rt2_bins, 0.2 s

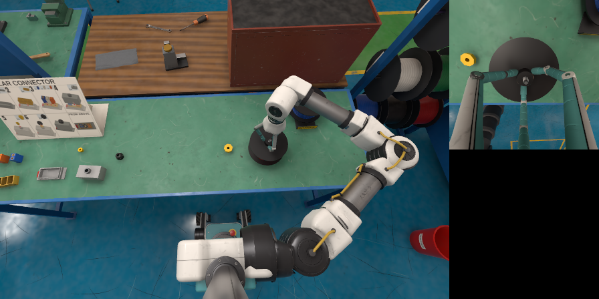R 460 -218 112, -2 -5 -100, -46 -89 6, 36, tips 0 -22 197, 22 12 199, -23 12 199. Base. Camera 95 -12 985, 36 -1 -93, -5 -100 0

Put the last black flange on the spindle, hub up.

0 128 128 137 128 128 128 201 128 126 128 130 129 128 127 129 129 128 128 128
